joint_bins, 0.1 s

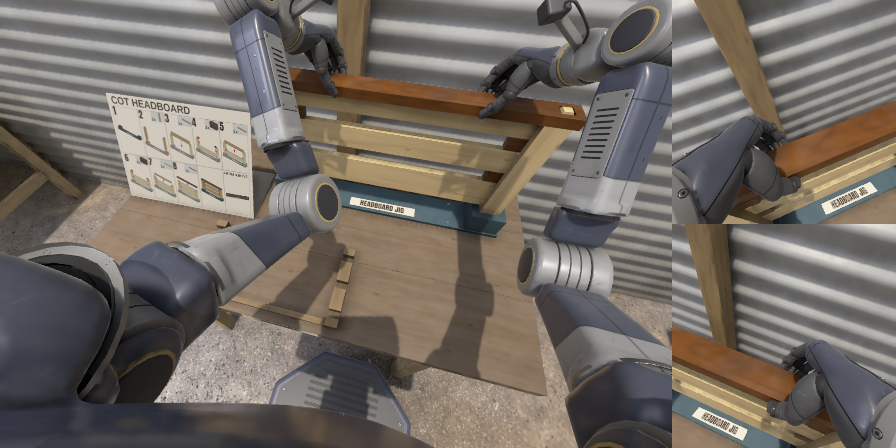R joints 11 65 -11 75 31 -92 19, 652 -145 1071, 8 42 -91, 100 1 9, 47, tips 16 14 125, 21 76 126, 4 76 125, -12 75 121, -27 75 109. L joints -14 70 33 76 -5 -99 -6, 650 156 1071, 8 -40 -91, -100 0 -9, 47, tips 15 -14 125, 21 -77 125, 4 -76 125, -13 -76 122, -27 -76 109. Torso joints 531. Base. Camera 102 17 1379, 53 14 -84, 25 -97 0

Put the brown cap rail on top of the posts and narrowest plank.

128 128 128 128 128 128 128 136 128 127 128 128 129 128 128 129 128 128 129 128 128 130 128 128 128 128 128 128 128 128 136 128 130 128 128 127 128 128 127 128 128 127 128 128 127 128 128 128 128 128
